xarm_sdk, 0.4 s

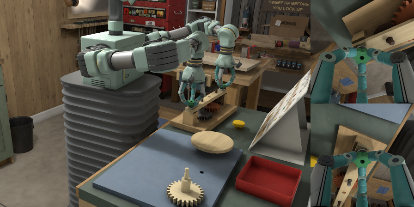R 409 -50 129, 0 0 -100, -95 33 0, 22, tips 0 -19 145, 16 10 145, -17 9 145. L 470 253 131, 0 -1 -100, -10 -99 1, 23, tips 0 19 145, 17 -10 145, -17 -10 145. Base. Camera 732 -1208 565, -36 86 -35, 92 40 4
right.set_servo_cartesian([408.7, -50.1, 128.8, -179.9, 0.0, -109.0])
right.set_gripper_position(133)
right.move_thumb(0.0, -19.2, 144.8)
right.move_index(16.4, 9.9, 144.9)
right.move_middle(-16.7, 9.2, 144.6)
left.set_servo_cartesian([470.0, 253.0, 130.5, 179.7, 0.0, -5.9])
left.set_gripper_position(136)
left.move_thumb(0.0, 18.8, 144.8)
left.move_index(17.2, -9.5, 144.9)
left.move_middle(-16.8, -10.4, 145.0)
base.move(0.0, 0.0, 0.0)

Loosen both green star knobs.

right.set_servo_cartesian([409.2, -49.3, 130.4, -180.2, -0.1, -45.2])
right.set_gripper_position(45)
right.move_thumb(0.0, 7.8, 128.8)
right.move_index(-16.9, -9.6, 118.6)
right.move_middle(15.6, -9.7, 119.5)
left.set_servo_cartesian([469.8, 253.0, 132.0, 179.7, 0.2, 57.9])
left.set_gripper_position(45)
left.move_thumb(0.0, -7.2, 128.8)
left.move_index(-16.8, 9.5, 117.9)
left.move_middle(16.2, 8.6, 119.0)
base.move(-0.2, 0.0, 0.0)
